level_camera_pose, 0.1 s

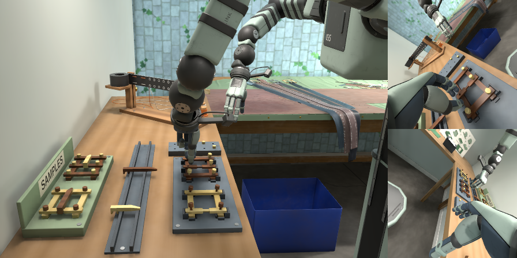R 144 331 1062, 1 100 0, -38 1 -92, 81, tips 13 -10 103, 18 89 104, 3 90 105, -11 90 102. L -5 340 753, 0 100 0, 6 0 -100, 15, tips 13 -26 105, 20 -53 105, 5 -54 105, -8 -34 55. Base. Camera 399, 0 34 94, 100 -1 0
R536583516501600500462501408081t500500500i500500500m500500500r500500500 L499585438500600500506500400015t500500500i500500500m500500500r500500500 B500500500

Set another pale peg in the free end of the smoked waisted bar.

L501585450500600500505500400015
